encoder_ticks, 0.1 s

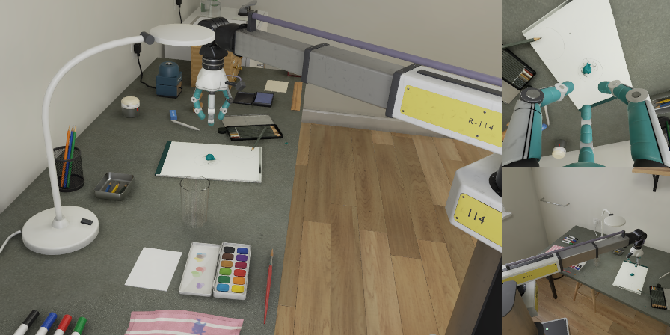R joints 79 201 201 0 -90 -74, 216 -826 144, 0 0 -100, 100 -8 0, 43, tips 0 -30 146, 25 15 147, -25 15 147. Torso joints 660. Camera 974 303 752, -55 -68 -49, -80 60 6
2943,201,201,2050,1026,1207,43,0,-30,146,25,15,147,-25,15,147,660

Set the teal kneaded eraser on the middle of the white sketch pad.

done
